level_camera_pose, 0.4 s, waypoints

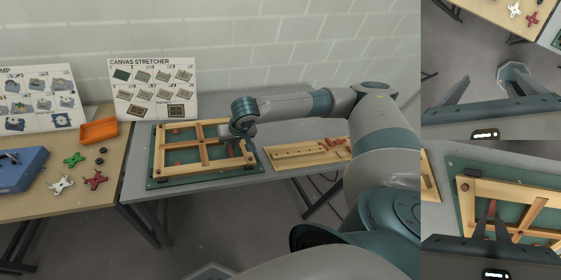R 82 529 472, -6 94 34, -98 0 -18, 21. L -513 263 -3, 1 100 0, 75 0 66, 128. Base. Head -25 46. Camera 565, 0 72 69, 100 0 0
R521632368494594534402500482021 L372566249501600500575500566128 B500500500 E500500

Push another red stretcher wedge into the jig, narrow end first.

R521632366494594534402500482018 L372566249500600500576500566128
